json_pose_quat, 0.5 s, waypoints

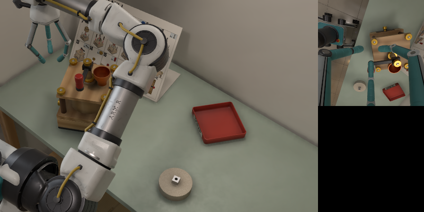R 448 169 339, 0 0 -100, 96 -29 0, 39, tips 0 -26 200, 22 13 200, -22 13 200. Camera -316 -581 1272, 61 29 -74, 50 -86 7
{"arm": {"position": [0.448, 0.169, 0.339], "rotation": [0.001, -0.805, -0.594, 0.002], "gripper": 0.039, "thumb": [0.000, -0.026, 0.200], "index": [0.022, 0.013, 0.200], "middle": [-0.022, 0.013, 0.200]}}

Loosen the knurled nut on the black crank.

{"arm": {"position": [0.522, 0.138, 0.332], "rotation": [0.001, -0.952, -0.306, 0.001], "index": [0.023, 0.013, 0.200], "middle": [-0.023, 0.013, 0.200]}}
